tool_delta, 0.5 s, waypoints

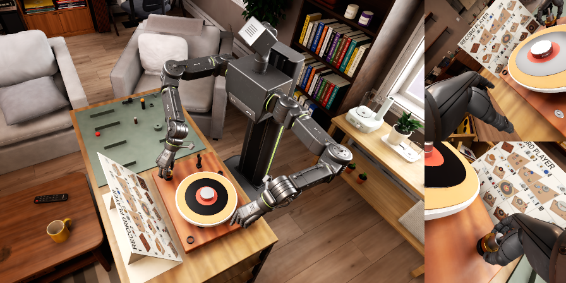R -133 989 738, 0 100 0, -52 0 -86, 36, tips 12 15 104, 19 63 105, 5 63 105, -8 36 47, -18 35 43. L 165 890 469, 0 100 0, 96 0 29, 53, tips 13 6 105, 13 -84 105, 5 -37 62, -8 -33 55, -18 -33 50. Base. Camera 1067, 4 73 69, 100 -6 0

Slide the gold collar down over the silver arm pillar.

R500500508500500500485t500512498i500494499m501494499r500499500l500500500 L500500500500500500499t500500500i499500500m500500500r500500500l501500500 B500500500
